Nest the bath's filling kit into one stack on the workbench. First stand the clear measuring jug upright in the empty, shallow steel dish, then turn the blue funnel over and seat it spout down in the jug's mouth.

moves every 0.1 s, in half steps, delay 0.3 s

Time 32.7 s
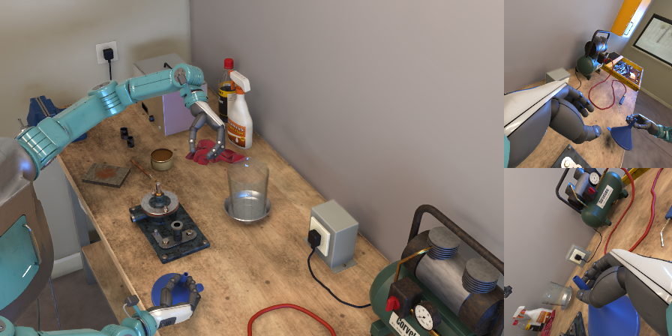C537 R466779506511493599595531492012t515532624i521559625m503560624e381743432 L473737581472553420405475516030t515475624i522431625m504431625e400737644

R504476516529490524500e509504519 L478478457477500525500
R504476518528490526500e506506516 L481484464480500521500
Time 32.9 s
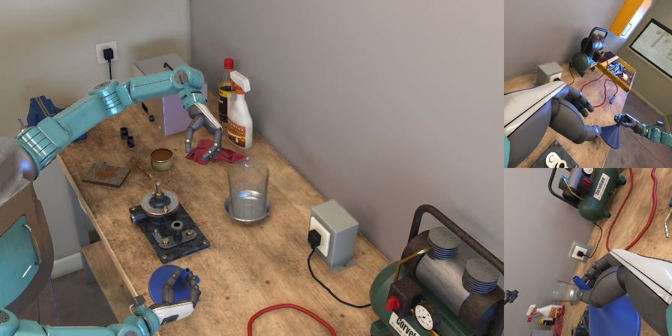C537 R466775507508483598590543500012t515532624i521559625m503560624e382741434 L470734575466540415408466521030t515475624i522431625m504431625e400737644

R504478518528490526500e507508519 L485488471483500516500
R504478518529492524500e507508519 L490492483489500510500
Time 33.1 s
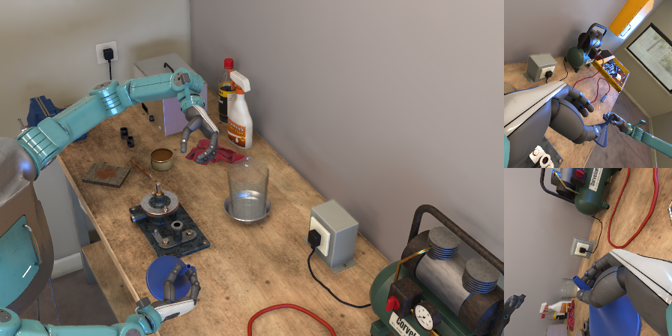C537 R466773508507475597587548506012t515532624i521559625m503560624e383742435 L468732571464532412411461523030t515475624i522431625m504431625e401737644

R504476516529492524500
R504476518527490524500
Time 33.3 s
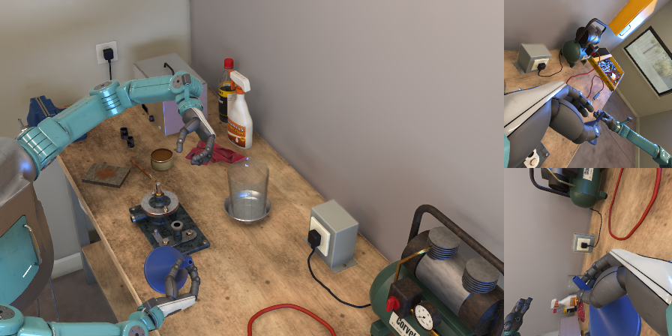C537 R467770510506464593581556517012t515532624i521558625m503560624e384743437 L465729566461519410415454527030t515475624i522431625m504431625e401737644

R504476518527490524500 L500498500
R503476519529490524500
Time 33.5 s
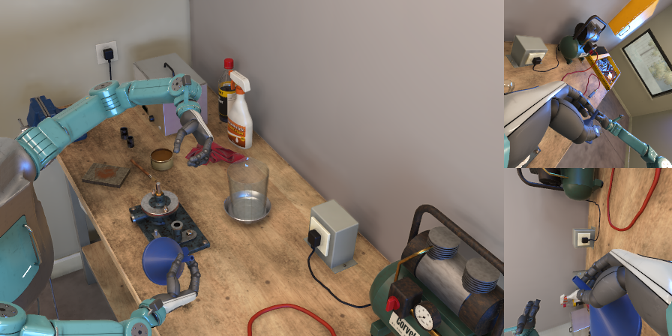C537 R467768511506457590576560523012t515532624i521558625m503560624e384744439 L464728564460514409417452529030t515475624i522431625m504431625e401737644

R502478517529492524500e503518513
R502478517529492524500e501520511
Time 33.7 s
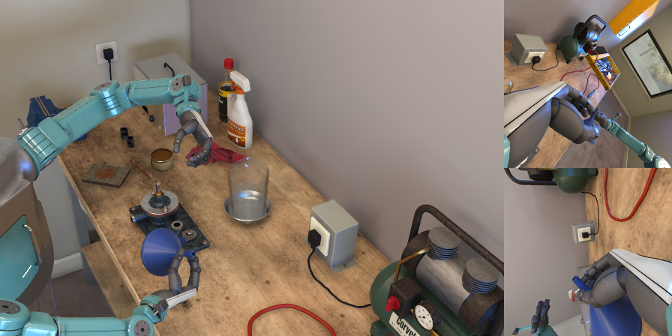C537 R467764513508447584568565534012t515532624i521558625m503560624e385744441 L464728563460513409417452530030t515475624i522431625m504431625e401737644

R502476517527490524500e499522510
R503476519527490524500e501520513
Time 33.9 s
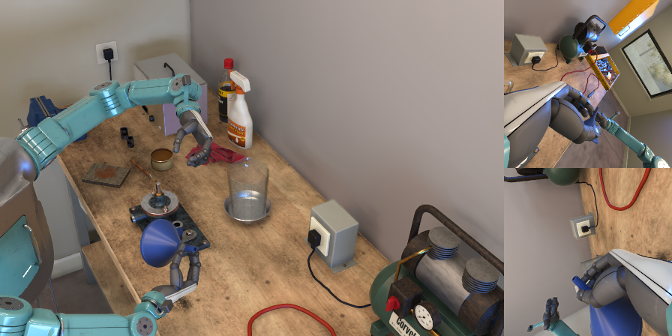C537 R468761515510439579561566544012t515532624i521558625m503560624e386744444 L463727563460513409417452530030t515475624i522431625m504431625e401737644

R504476518529490524500e499520512
R501476519529490524500e499518512
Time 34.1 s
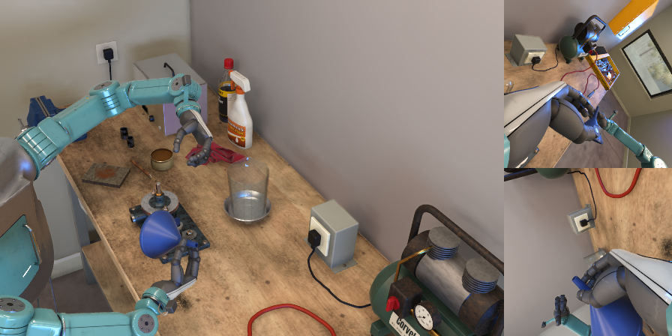C537 R468759517513432572553566552012t515532624i521558625m503560624e386746445 L464727563460513409417452529030t515475624i522431625m504431625e401737644

R501474519527490524500e499516510
R501474519527490524500e499518510
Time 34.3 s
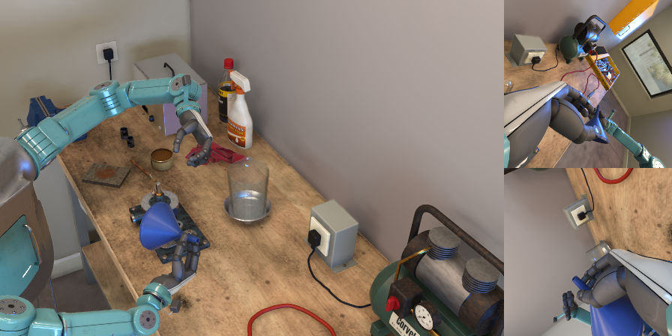C537 R469756518517427566545565561012t515532624i521558625m503560624e386749446 L464727563460513409417452529030t515475624i522431625m504431625e401737644

R501476519528490526500e497518510
R501476519528492526500e497518510
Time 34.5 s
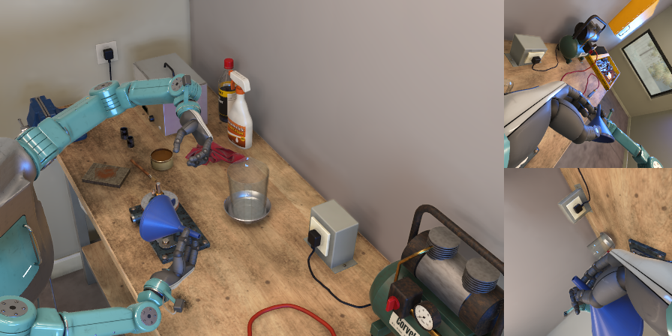C537 R469753520521422559537562569012t515532624i521558625m503560624e386751447 L464727563460513409417452529030t515475624i522431625m504431625e401737644

R501474519527492524500e497516512
R500478515524492519500e499512510
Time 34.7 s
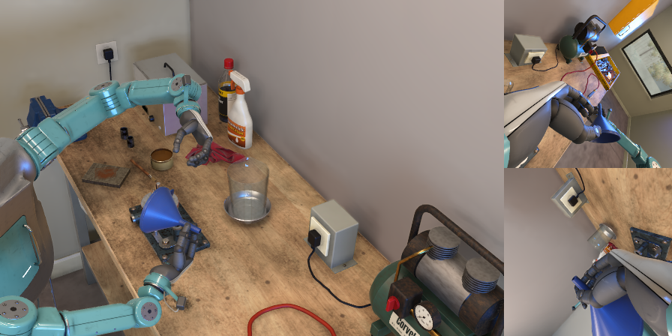C537 R469750522526419552529558576012t515532624i521558625m504560624e386752449 L463727563460513409417452529030t515475624i522431625m504431625e401737644

R501482511517494515500e500506506
R500490506510496509500e501502504
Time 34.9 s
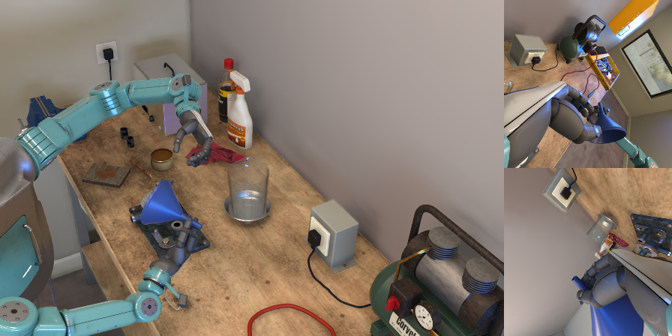C537 R470748524533417544521552583012t515532624i521558625m504560624e386754450 L464727563460513409417452529030t515475624i522431625m504431625e401737644

R499496504505498503500
hold
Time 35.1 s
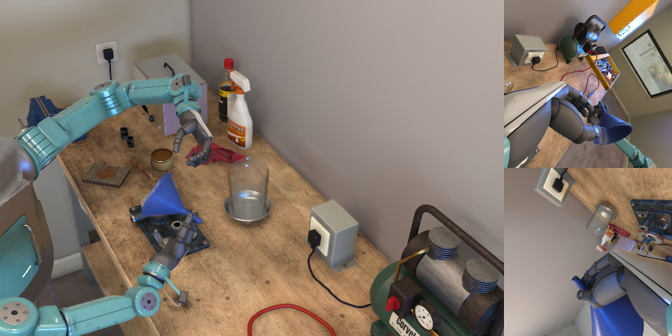C537 R470745525538416538515546587012t515532624i521558625m504560624e386756451 L463727563460513409417452530030t515475624i522431625m504431625e401737644

hold
hold
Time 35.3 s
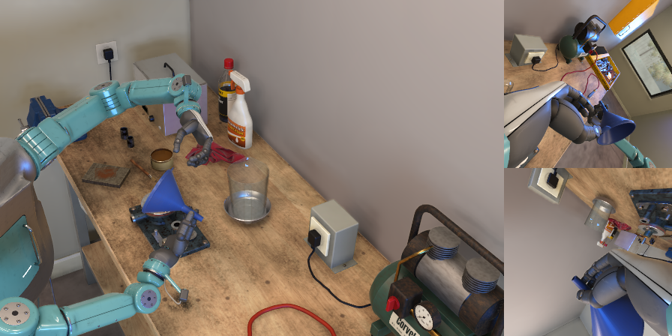C537 R470744526540416536512544589012t515532624i521558625m504560624e386756451 L464727563460513409417452529030t515475624i522431625m504431625e401737644

L487504480500500494500t500496500i500504500m500505500
R500498500 L475506460502500486500
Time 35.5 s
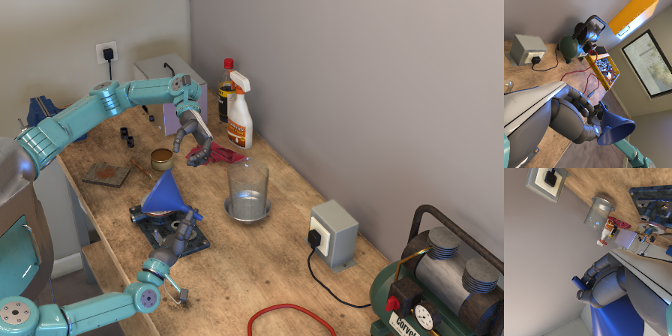C537 R470744526541415534512542590012t515532624i521558625m504560624e386756452 L463727563460513409417452529030t515475624i522431625m504431625e401737644

L472508451502500486500i500504500
L476508452503500490500t500497500i500504500m500505500
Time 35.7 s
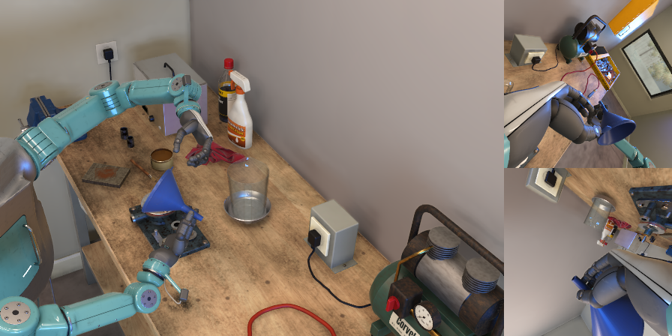C537 R470744526541415534512542590012t515532624i521558625m504560624e386756452 L464727563460513409417452529030t515475624i522431625m504431625e401737644

L483508464502498494500i500504500m500505500
L488506476t500497500i500504500m500505500
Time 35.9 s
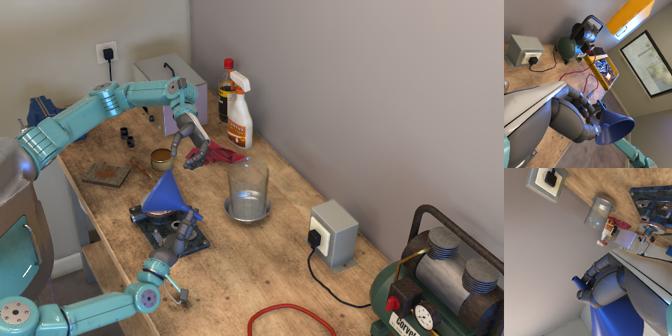C537 R470744526541415535512542590012t515532624i521558625m504560624e386756452 L462728561460514409416455530026t515474624i522433625m504433625e400738644

L495502488500500500500i500504500m500505500
Lt500497500i500504500m500505500
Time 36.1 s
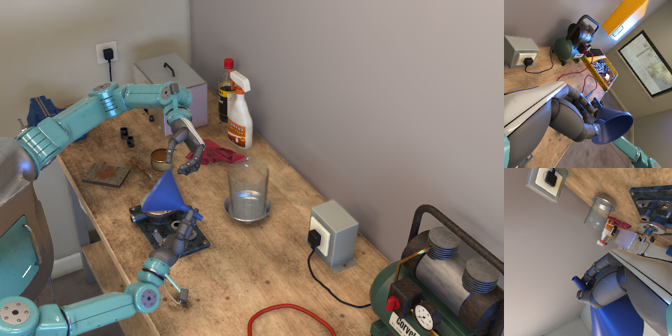C537 R470744526540415535512542590012t515532624i521558625m504560624e386756452 L459729555461517409414458529022t515472624i522435625m504435625e400738644

L500500500t500497500i500504500m500505500
Lt500497500i500505500m500505500
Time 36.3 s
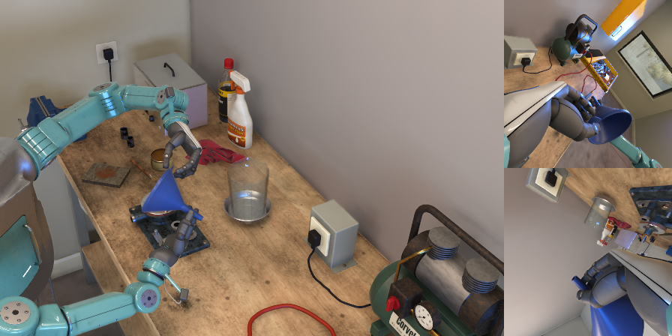C537 R470744526540415535512542590012t515532624i521558625m504560624e386756452 L457730551462518409413460528016t515470624i522438625m504440625e400738644

Lt500497500i500505500m500505500
Lt500497500i500505500m500504500
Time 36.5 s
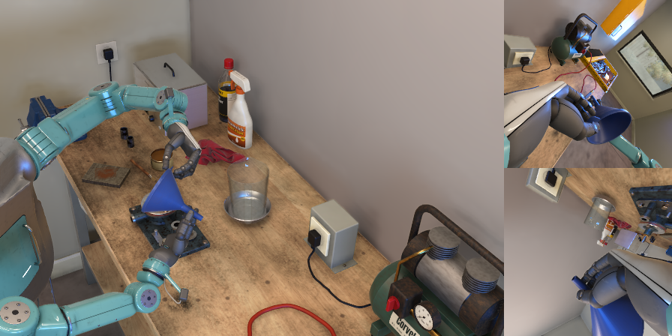C537 R470744526540415535512542590012t515532624i521558625m504560624e386756452 L457730551462518409413460528012t515469624i522440625m504442625e400738644

Lt500497501i500505500
Lt500497501m500501500
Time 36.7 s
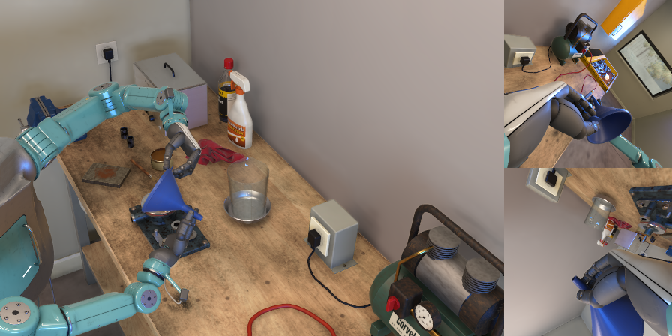C537 R470744526540415535512542590012t515532624i521558625m504560624e386756452 L457730551462518409413460528008t515467624i522443625m504445625e400738644

Lt500496500
Lt500496499i499503499m500503499
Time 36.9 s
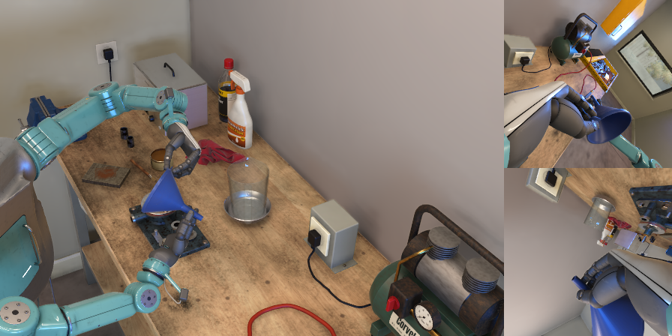C537 R470744526540415535512542590012t515532624i521559625m504560624e386756452 L457730551462518409413460528004t516465624i522446625m504448626e400738644

Lt501489496i499507497m500505497
Lt501482493i498512495m501508496
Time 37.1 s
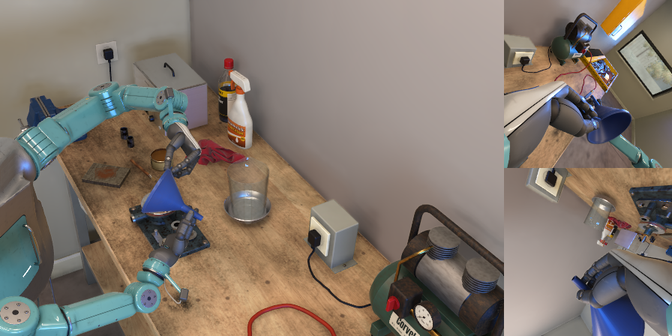C537 R470744526540415535512542590012t515532624i521559625m504560624e386756452 L457730551462518409413460528001t516464625i522448626m504448626e400738644

Rt501511497i500492497m501496499 Lt502481492i499513494
Rt500504499i500497499m500499500 Lt502481492i499513494m501508496
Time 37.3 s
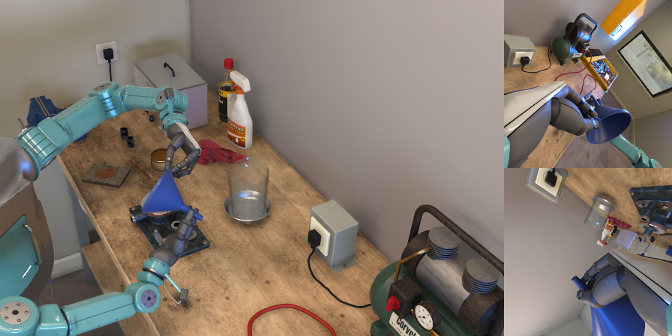C537 R470744526540415535512542590012t515532624i521559625m504560624e386756452 L457730551462518409413460528000t516463625i522448626m504448626e400738644

Rt500499500i500501500m500501500
Rt500499500i500501500
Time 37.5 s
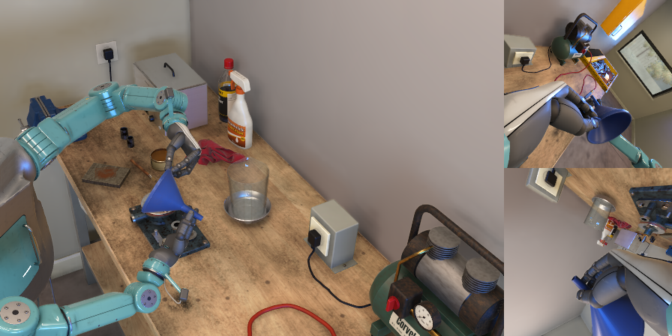C537 R470744526540415535512542590012t515532624i521559625m504560624e386756452 L457730551462518409413460528000t516462624i521449625m504449625e400738644

Rt500498500i500502500m500502500 Li496512495
Rt500498500i500502500m500502500
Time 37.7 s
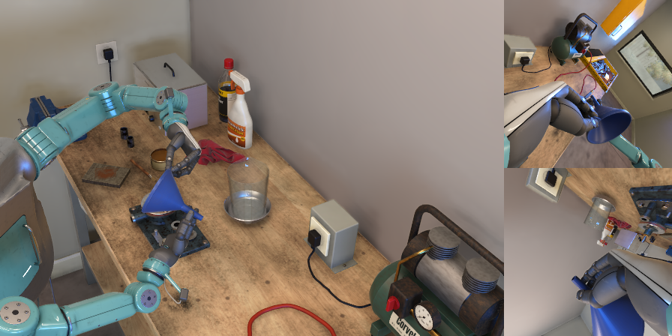C537 R470744526540415535512542590013t515532624i521559625m504560624e386756452 L457730551462518409413460528000t516462624i523450625m505449625e400738644

Rt500494500i500507500m500506500
Rt501489500i500513500m500513500
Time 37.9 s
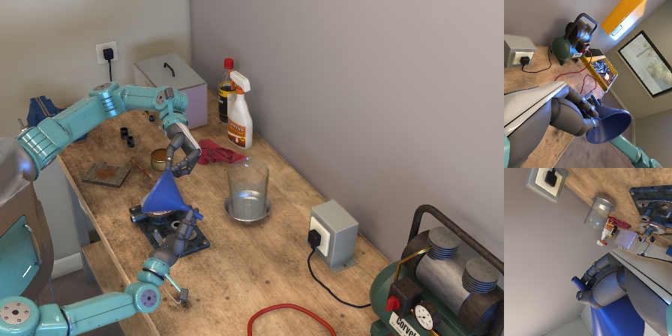C537 R470744526540415534512542590016t515530624i521560625m504561624e386756452 L457730551462518409413460528000t516462624i524450625m505449625e400738644

Rt501486500i500516500m500516500
Rm500512501
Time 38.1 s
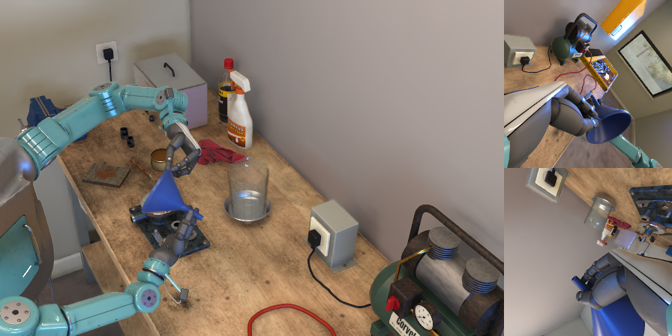C537 R470744526541415535512542590018t514529624i521561625m504562625e386756452 L457730551462518409413460528000t516462624i522450625m505449625e400738644

Rt500494500i500507500
hold
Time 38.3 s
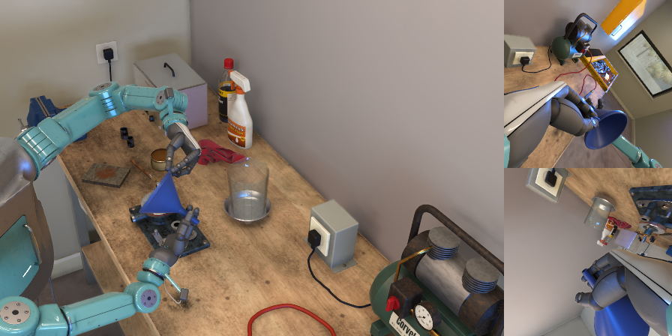C537 R470744526541415534512542590027t515525624i521567625m504567624e386756452 L457730551462519409413460528000t516462624i521449626m505450625e400738644

hold
Li499514494m499505498
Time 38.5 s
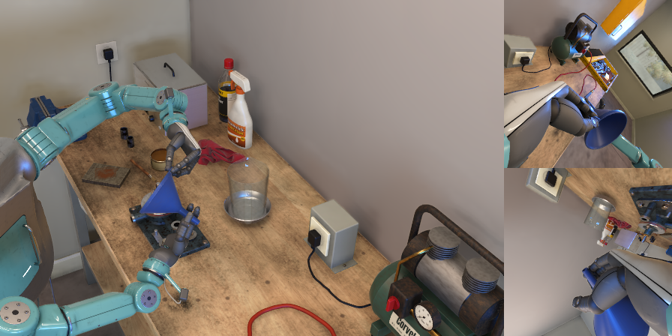C537 R470744526541415534512542590046t515517624i521577625m504577625e386756452 L457730551462519409413460528000t516462624i521449626m505451625e400738644

hold
hold
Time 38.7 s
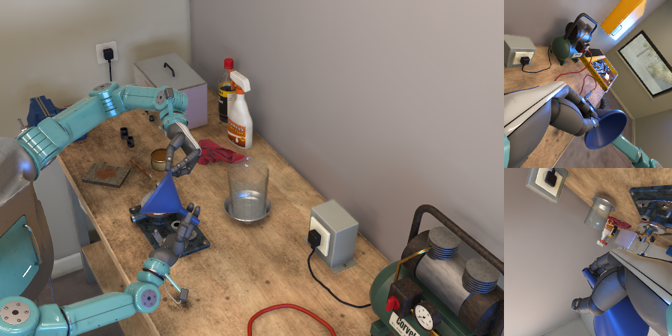C537 R470744526541415534512542590049t515515624i521579625m504579625e386756452 L457730551462519409413460528000t516462624i521449626m505451625e400738644

hold
hold
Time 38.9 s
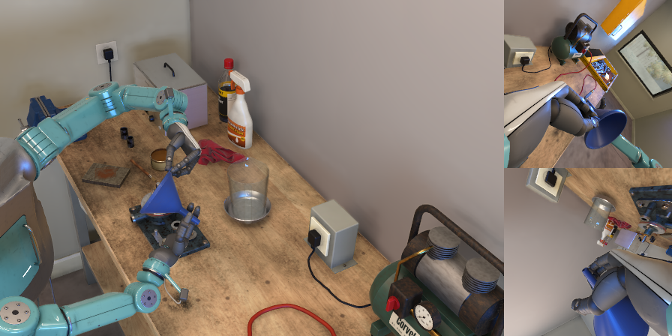C537 R470744526541415534512542590050t515514624i521579625m504579625e386756452 L457730551462519409413460528000t516462624i521449626m505451625e400738644

R499504498
R493516494
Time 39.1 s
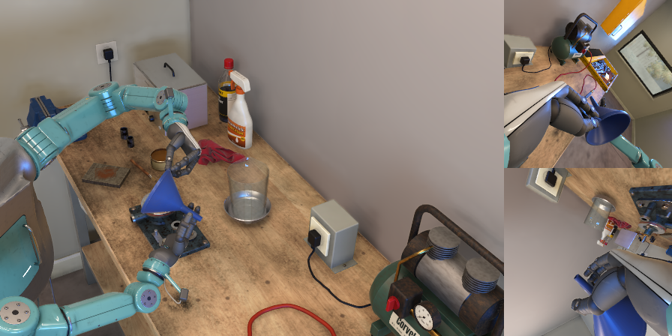C537 R470744526541415535512542590050t515514624i521579625m504579625e386756452 L457730551462519409413460528000t516463624i524451625m503450625e400738644

R483530487 L501500502
R468548473 L508504517498494506500
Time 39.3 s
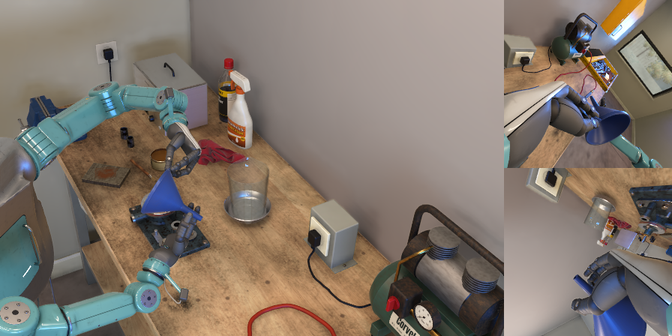C537 R470744526541415534512542590050t515514624i521579625m504579625e386756452 L457730551462519409413460528000t516463624i525451625m503450625e400738644

R453562458 L515506537496488514500
R439562448 L524510558492482521500
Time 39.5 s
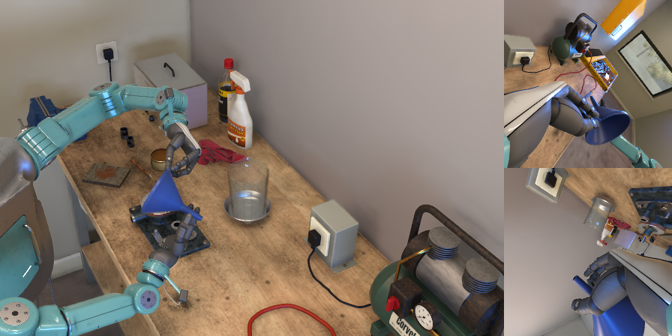C537 R470744526541415534512542590050t515514624i521579625m504579625e385757451 L457730551462519409413460528000t516463624i525451625m503450625e400738644

R436552446 L530512574491478525500
R445538452 L535514580493476527500m501507497
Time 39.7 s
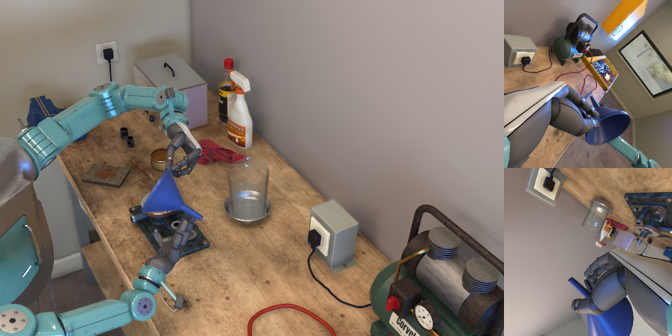C537 R467750523541415534512542590050t515514624i521579625m504579625e384759447 L458730552463518409413458527000t516463624i525451625m503450625e399739644

R459526466 L535514580492476529500
R480514482 L533514579492476529500
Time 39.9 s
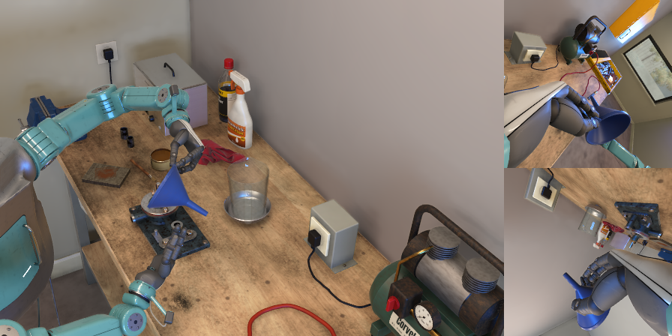C537 R460757517541416534512542590050t515514624i521579625m504579625e380764440 L460731558468513406415453523000t516463624i525451625m503450625e397742645

R493506494 L533512579493474527500
L533512579493474527500e486504505
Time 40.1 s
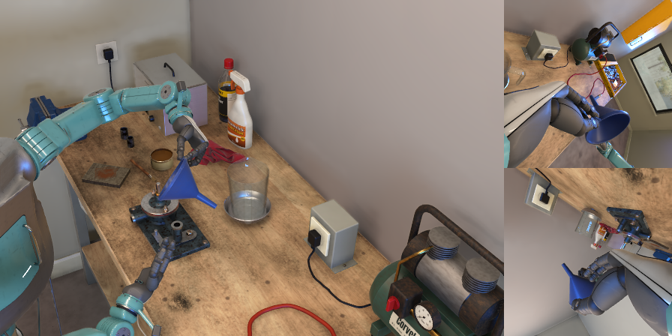C537 R454761512541416534512542590050t515514624i521579625m504579625e375766434 L464732566475507403418445517000t516463624i525451625m503450625e394745646

L533512579490476528500e491498504
L533514577490476528500e495496503
